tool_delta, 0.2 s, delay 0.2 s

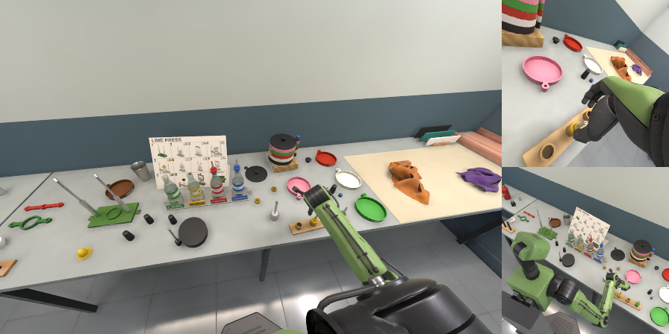R 287 651 418, 0 100 0, 75 0 66, 55, tips 15 12 124, 24 82 125, 7 82 125, -10 40 66. Base. Camera 783, 0 69 73, 100 0 0

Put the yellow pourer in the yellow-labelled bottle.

R478504509500500512500t500500500i500500500m500500500r500500499 B500500500
